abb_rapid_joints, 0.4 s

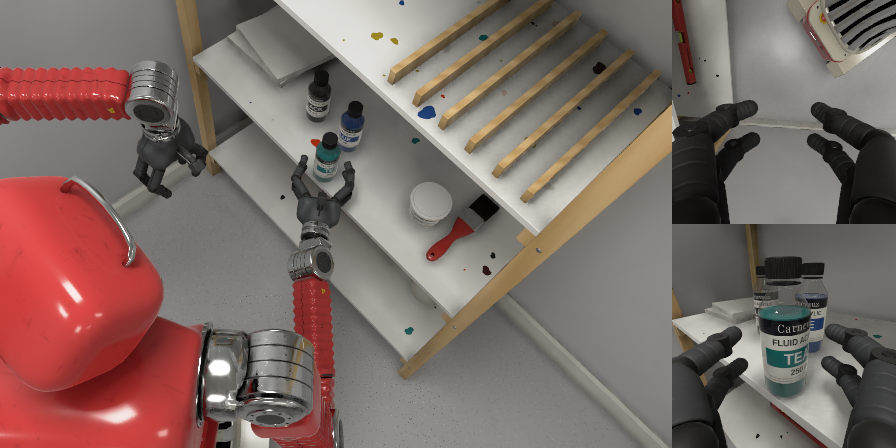R joints 2 13 -1 111 -35 -15 137, 602 -318 65, 100 -9 -2, -9 -100 1, 79, tips 18 -48 146, 18 47 146, -18 47 147, -18 -47 147. L joints 105 13 -83 101 -87 97 -133, 473 -31 208, -1 1 -100, -75 66 1, 50, tips 18 33 146, 18 -33 146, -18 -33 147, -18 33 147. Torso joints 230. Camera -58 -247 1145, 44 -8 -90, 3 -99 11
T_ROB_R: MoveAbsJ [1.7,13.5,-1.0,111.4,-34.8,-14.7,136.8], vmax, fine, tool0;
T_ROB_R: g_MoveTo 79.3;
T_ROB_R: Set_thumb [18.1,-47.8,146.5];
T_ROB_R: Set_index [18.4,47.4,146.4];
T_ROB_R: Set_middle [-18.4,47.4,146.7];
T_ROB_R: Set_ring [-18.4,-47.1,146.7];
T_ROB_L: MoveAbsJ [104.9,12.8,-83.4,100.7,-87.0,96.9,-132.9], vmax, fine, tool0;
T_ROB_L: g_MoveTo 50.1;
T_ROB_L: Set_thumb [18.1,33.0,146.2];
T_ROB_L: Set_index [18.4,-33.1,146.5];
T_ROB_L: Set_middle [-18.4,-32.9,146.8];
T_ROB_L: Set_ring [-18.4,33.0,146.8];
Set_torso [230.0];

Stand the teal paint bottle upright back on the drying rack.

T_ROB_R: MoveAbsJ [-6.5,19.6,-2.8,123.8,-30.6,-24.7,137.1], vmax, fine, tool0;
T_ROB_R: g_MoveTo 80.2;
T_ROB_R: Set_thumb [18.1,-47.6,146.7];
T_ROB_R: Set_index [18.4,47.4,146.6];
T_ROB_R: Set_middle [-18.4,47.4,146.9];
T_ROB_R: Set_ring [-18.4,-47.2,146.7];
T_ROB_L: MoveAbsJ [105.0,12.8,-83.3,100.7,-87.0,96.9,-132.9], vmax, fine, tool0;
T_ROB_L: Set_thumb [18.1,32.3,146.2];
T_ROB_L: Set_index [18.4,-32.6,146.4];
T_ROB_L: Set_middle [-18.4,-32.3,146.8];
T_ROB_L: Set_ring [-18.4,32.7,146.8];
